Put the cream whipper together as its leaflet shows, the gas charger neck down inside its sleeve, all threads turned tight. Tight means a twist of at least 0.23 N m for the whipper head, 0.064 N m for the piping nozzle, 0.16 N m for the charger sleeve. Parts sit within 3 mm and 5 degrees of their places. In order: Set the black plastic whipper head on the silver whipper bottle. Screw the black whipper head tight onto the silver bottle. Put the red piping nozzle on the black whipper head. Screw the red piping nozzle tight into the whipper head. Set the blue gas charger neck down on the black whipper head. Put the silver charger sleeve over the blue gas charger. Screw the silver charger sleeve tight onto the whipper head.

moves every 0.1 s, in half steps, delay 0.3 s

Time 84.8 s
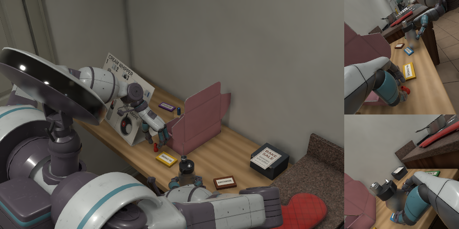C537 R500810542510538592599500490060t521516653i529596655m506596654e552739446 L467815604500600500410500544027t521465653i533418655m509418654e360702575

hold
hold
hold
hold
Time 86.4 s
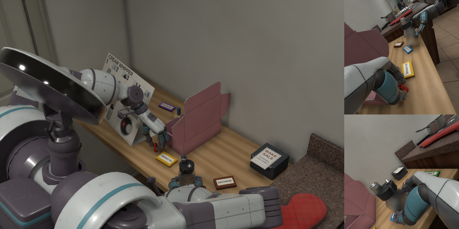C537 R500810542510538592599500490060t521516653i529596655m506596654e552739446 L467817605500600500410500543018t522462653i533423655m509423654e361703575

Lt500501500i500501500m500505500
Lt500498499i500502499m500501499
Lt500493498i499504498m499502498
Lt501489497
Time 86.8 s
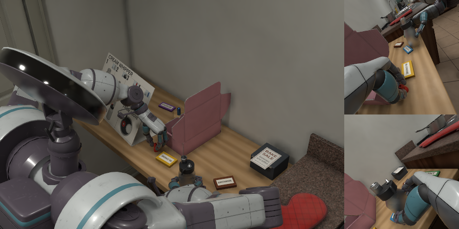C537 R500810542509538592599500490060t521516653i529596655m506596654e552739446 L467817605500600500410500543011t522460653i534428655m509429655e361703575

Lt501491498m500503499
L500492500i500504499
L500478500t501492498m500503499
L500460500500492500500i499505499
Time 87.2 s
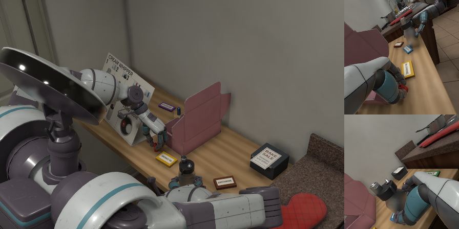C537 R500810542510538592599500490060t521516653i529596655m506596654e552739446 L467817605500600500410500543009t521458653i533428654m509430654e361703575

L500442500500474500500t501491498m499504499
L499426498500460500500e455440494
L499414498500452500500i499506498m500504498e454426493
L499410498500450500500t501489497i499507498m500504498e457424490
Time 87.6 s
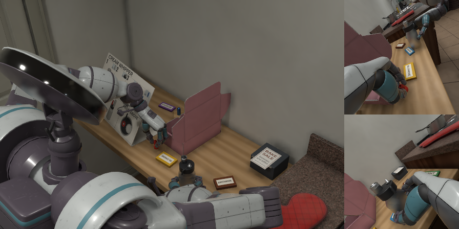C537 R500810542509538592599500490060t521516653i529596655m506596654e552739446 L467812605500600500408500539009t522458653i534428655m509430654e360701575

L499416498499452498500t501488497m500505498e454438485
L500420500499454498500t501488496m500504498e458450485
L502424499500454500500e469454487
L504426495500456500500e472466488
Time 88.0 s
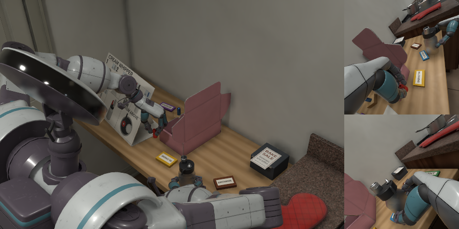C537 R500810541509538592599500490060t521516653i529596655m506596654e552739446 L467794604500600500400500506008t522458653i534429655m509430654e350687574

L508426490500456500500e469484487
L509428484500456500500e467502486
L515428473500452500500e477514491
L523424463500448500500e491518497
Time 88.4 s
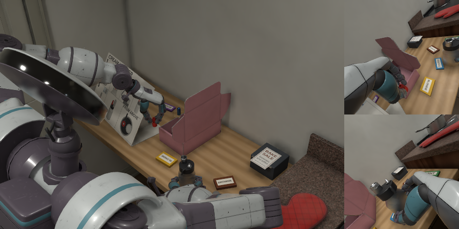C537 R500810542509538592599500490060t521516653i529596655m506596654e552739446 L467779604500600500403500475008t522458653i534429655m509430654e343678571

L533430446501442502500e516512509
L544436429501438502500
L552452414500434500500
L557464406502434499500
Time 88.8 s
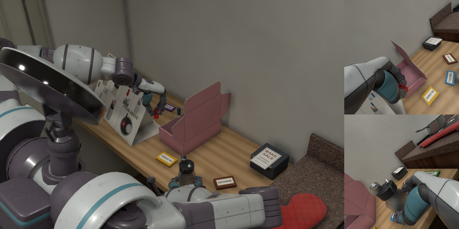C537 R500810542510538592599500490060t521516653i529596655m506596654e552739446 L471763598500600499418500443008t522458653i534429655m509430654e338680569

L559480399501434502500e639470534
L560492396499434503500i498508497e667460529
L561500398499434503500e682464519
L560510396501434504500e690484509
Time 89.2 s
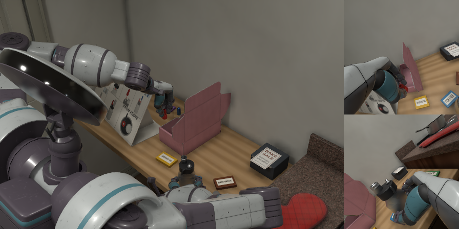C537 R500810541510538592599500490060t522516653i529596655m506596654e552739446 L481754580502600500453501412008t522458653i534429655m509430654e351678574

L560512396501434504500e691500496
L557520396498434504500e686500482
L553534404498434504500e681480467
L546552418499436503500e667464454
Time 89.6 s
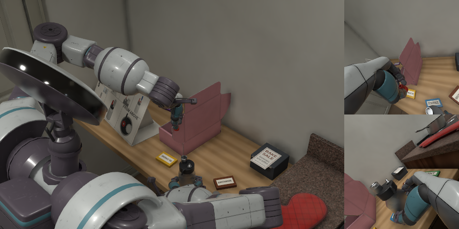C537 R500810542510538592599500490060t522516653i529596655m506596654e552739446 L493754560502600500498500400008t521458653i533429655m509430654e384672578

L533566441499442503500e634476455
L514568471498452504500e585510471
L502562492498464504500e544534487
L497550502498476501500e522536497
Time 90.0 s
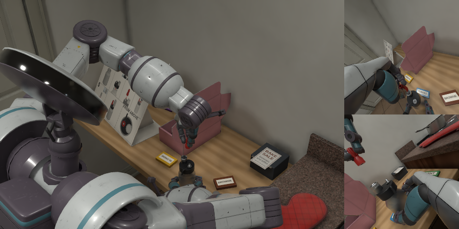C537 R500810542510538592599500490060t522516653i529596655m506596654e552739446 L503762542502600501543500410008t521458653i533429655m509430654e420669572

R498498501 L498532501500486500500
L499518498
hold
hold
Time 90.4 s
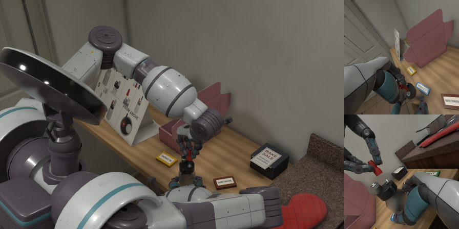C537 R500810542510538592599500490060t522516653i529596655m506596654e552739446 L504773540500600500563500423008t521458653i533429655m509430654e432673568

hold
hold
L494502495497500492500
L489504491496500483500
